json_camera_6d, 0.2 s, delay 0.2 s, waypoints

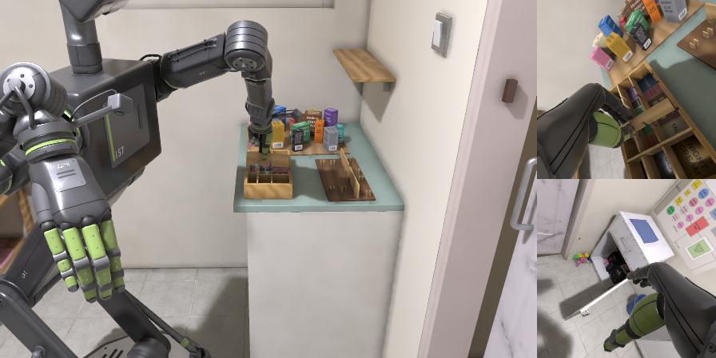R -219 104 602, -1 89 45, 59 37 -72, 96, tips 15 -12 123, 21 106 124, 4 106 125, -13 107 122, -28 104 102. L -11 -76 1496, -3 89 46, 0 46 -89, 0, tips 14 -39 124, 20 -54 125, 4 -54 124, -10 -40 66, -21 -39 60. Base. Camera 708, 0 -89 -45
{"right": {"position": [-0.219, 0.104, 0.602], "rotation": [0.808, -0.259, 0.529, 0.589, 0.365, -0.721], "gripper": 0.096, "thumb": [0.015, -0.012, 0.123], "index": [0.021, 0.106, 0.124], "middle": [0.004, 0.106, 0.125], "ring": [-0.013, 0.107, 0.122], "little": [-0.028, 0.104, 0.102]}, "left": {"position": [-0.011, -0.076, 1.496], "rotation": [0.999, 0.032, 0.013, -0.003, 0.458, -0.889], "gripper": 0.000, "thumb": [0.014, -0.039, 0.124], "index": [0.020, -0.054, 0.125], "middle": [0.004, -0.054, 0.124], "ring": [-0.010, -0.040, 0.066], "little": [-0.021, -0.039, 0.060]}, "base": [0.000, 0.000, 0.000]}

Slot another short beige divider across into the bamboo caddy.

{"right": {"position": [-0.219, 0.104, 0.603], "rotation": [0.801, -0.262, 0.538, 0.598, 0.359, -0.716], "gripper": 0.096, "thumb": [0.015, -0.012, 0.123], "index": [0.021, 0.106, 0.124], "middle": [0.004, 0.106, 0.125], "ring": [-0.013, 0.107, 0.122], "little": [-0.028, 0.104, 0.102]}, "left": {"position": [-0.011, -0.075, 1.497], "rotation": [0.999, 0.031, 0.013, -0.003, 0.458, -0.889], "gripper": 0.001, "thumb": [0.014, -0.046, 0.122], "index": [0.020, -0.050, 0.124], "middle": [0.004, -0.051, 0.123], "ring": [-0.010, -0.041, 0.065], "little": [-0.021, -0.039, 0.060]}, "base": [0.000, 0.000, 0.000]}
